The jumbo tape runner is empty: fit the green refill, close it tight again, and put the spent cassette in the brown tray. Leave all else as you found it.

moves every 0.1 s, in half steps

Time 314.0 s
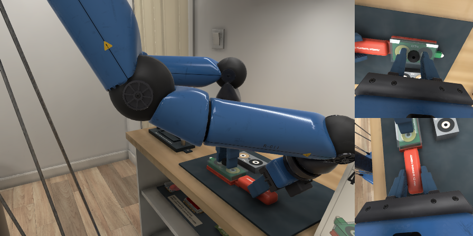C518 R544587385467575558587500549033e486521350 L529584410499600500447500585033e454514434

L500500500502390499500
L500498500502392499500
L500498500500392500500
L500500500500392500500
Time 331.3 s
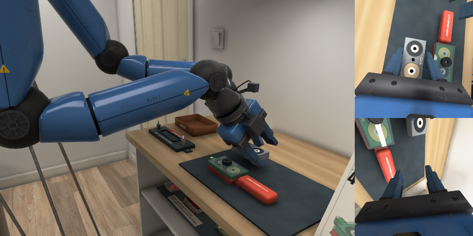C518 R548568391560577524562437547050e439530347 L548577421532577445413501451047e451518450

L486452535
L476472565498502501500
L464490591
L458498606498502501500
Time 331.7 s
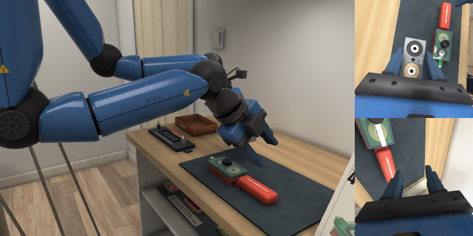C518 R548568391560577524562437547050e439530347 L542572437531577444412500452047e446520455

L455502612500504500500
L455502612
L453502612501502502500
L453504612501502502500
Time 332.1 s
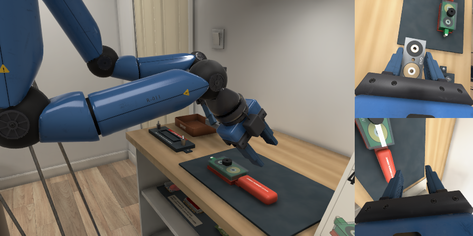C518 R548568391560577524562437547050e439530347 L532572462530577443412500453047e441522463

L455504612500504500500
L456502614
L455502612501502502500
L459502599
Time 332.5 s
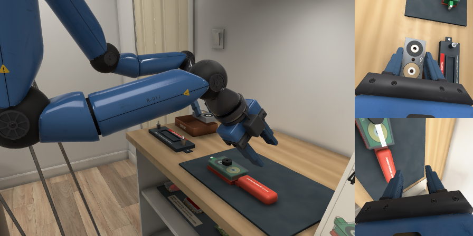C518 R548568391560577524562437548050e439530347 L522573487529577443411500455047e440520473

L466502584502502499500
L477500558502502499500
L486500535
L493500516
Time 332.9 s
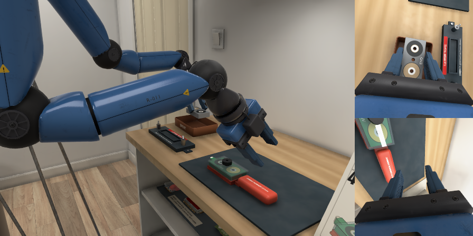C518 R548568391560577524562437548050e439530347 L518573498529577443410500456047e441517480

hold
hold
hold
L500514500500502500500
